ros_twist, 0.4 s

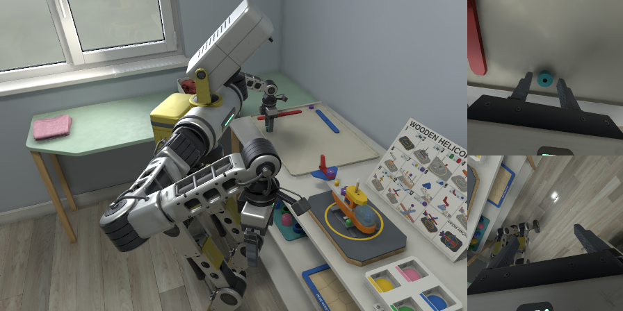R 330 -399 339, 0 0 -100, 0 -100 0, 110. L 85 592 28, 0 0 -100, 54 -84 0, 50. Base. Camera 476 -904 917, -30 77 -57, 94 34 -4

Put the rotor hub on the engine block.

right_twist: {linear: {x: 0.000, y: 0.000, z: 0.000}, angular: {x: 0.00, y: 0.00, z: 0.00}}
right_gripper: {position: 0.110}
left_twist: {linear: {x: 0.000, y: 0.000, z: -0.017}, angular: {x: 0.00, y: 0.00, z: 0.00}}
left_gripper: {position: 0.050}
cmd_vel: {linear: {x: 0.000, y: 0.000}, angular: {z: 0.000}}
